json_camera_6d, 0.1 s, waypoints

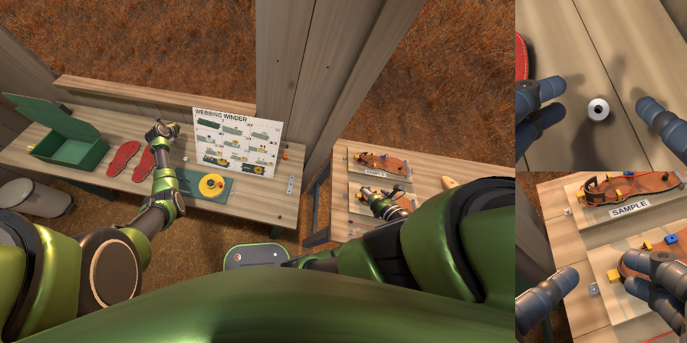R 460 78 687, 36 -29 89, 88 42 -22, 34, tips 0 -26 145, 12 25 146, -12 25 146. L -487 -202 968, -48 -1 88, 65 -67 35, 54, tips 0 36 145, 12 -35 147, -12 -35 147. Base. Head -4 62. Camera 1635, 0 -47 -88
{"right": {"position": [0.460, 0.078, 0.687], "rotation": [0.305, -0.861, -0.408, 0.880, 0.418, -0.224], "gripper": 0.034, "thumb": [0.000, -0.026, 0.145], "index": [0.012, 0.025, 0.146], "middle": [-0.012, 0.025, 0.146]}, "left": {"position": [-0.487, -0.202, 0.968], "rotation": [-0.587, -0.738, -0.333, 0.649, -0.675, 0.351], "gripper": 0.054, "thumb": [0.000, 0.036, 0.145], "index": [0.012, -0.035, 0.147], "middle": [-0.012, -0.035, 0.147]}, "base": [0.000, 0.000, 0.000], "head": [-0.065, 1.081]}

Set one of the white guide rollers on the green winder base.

{"right": {"position": [0.460, 0.078, 0.687], "rotation": [0.305, -0.861, -0.408, 0.880, 0.418, -0.224], "gripper": 0.034, "thumb": [0.000, -0.026, 0.146], "index": [0.012, 0.026, 0.146], "middle": [-0.012, 0.026, 0.146]}, "left": {"position": [-0.487, -0.198, 0.975], "rotation": [-0.587, -0.738, -0.332, 0.649, -0.675, 0.351], "gripper": 0.046, "thumb": [0.000, 0.031, 0.145], "index": [0.012, -0.030, 0.147], "middle": [-0.012, -0.030, 0.147]}, "base": [0.000, 0.000, 0.000], "head": [-0.069, 1.081]}
